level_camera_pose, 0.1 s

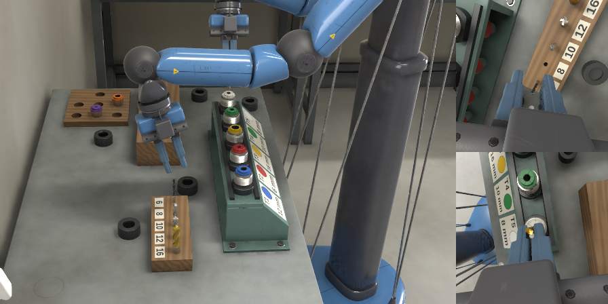R 29 710 1493, 5 87 -50, -100 0 -9, 7. L -84 777 1147, 28 95 -11, -93 24 -27, 23. Base. Camera 947, 2 54 84, 100 -4 0
R507678623505587450400500491007 L479694537528595489407524473023 B500500500

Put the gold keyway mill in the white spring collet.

R507678623505587450400500491000 L480696534519596481402516485023
